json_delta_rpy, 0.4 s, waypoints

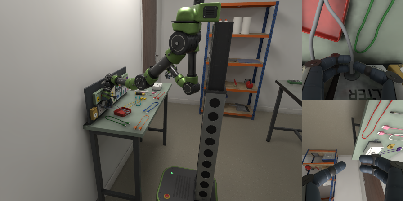R 250 -517 1053, 13 -59 -80, 98 21 1, 27, tips 0 -22 130, 12 21 130, -12 21 130. L 658 37 916, 6 0 -100, 10 99 1, 4, tips 0 9 125, 12 -11 129, -12 -12 130. Base. Camera -30 1280 1544, 24 -90 -37, -97 -26 0

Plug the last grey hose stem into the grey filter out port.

{"right": {"position": {"x": 3.3, "y": 0.1, "z": -0.8}, "rotation": {"roll": 0.0, "pitch": 0.2, "yaw": 0.0}, "thumb": {"thumb_x": 0.0, "thumb_y": -0.7, "thumb_z": -0.2}, "index": {"index_x": 0.0, "index_y": -0.2, "index_z": -0.1}, "middle": {"middle_x": 0.0, "middle_y": -0.1, "middle_z": -0.1}}, "left": {"position": {"x": 0.6, "y": -0.4, "z": 2.0}, "rotation": {"roll": -0.2, "pitch": -0.9, "yaw": 0.1}, "grip": 0.00, "thumb": {"thumb_x": 0.0, "thumb_y": -17.0, "thumb_z": -11.9}, "index": {"index_x": 0.0, "index_y": 15.6, "index_z": -9.3}, "middle": {"middle_x": 0.0, "middle_y": 17.4, "middle_z": -10.6}}, "base": {"forward": 0.2, "left": 0.0, "turn_left": 0.0}}
